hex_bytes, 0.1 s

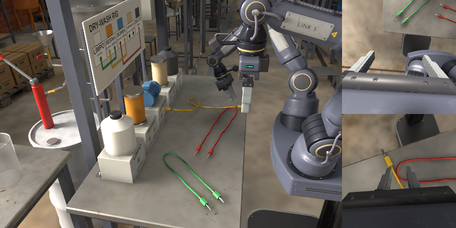R 283 713 1328, 41 88 -22, -47 0 -88, 32. L 181 363 681, 0 100 0, 23 0 97, 110. Base. Camera 1623, -2 51 86, 100 5 0

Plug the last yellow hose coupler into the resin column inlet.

83D7C2836869802739B55800800800800800800000800800800
